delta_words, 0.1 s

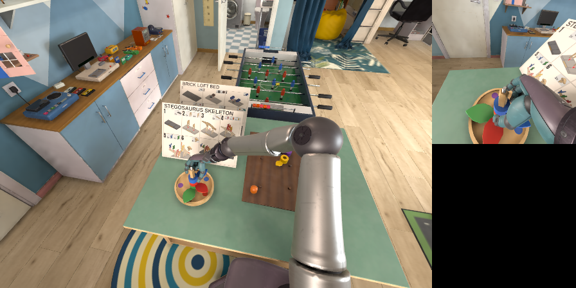R -107 702 454, -31 87 -39, -78 0 63, 37, tips 15 11 124, 15 83 125, 7 43 74, -10 40 66, -22 39 60. Base. Camera 811, 0 74 68, 100 0 0

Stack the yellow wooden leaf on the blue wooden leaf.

R up 50 open 1t500499500i500500500m500500500r500500500l500500500
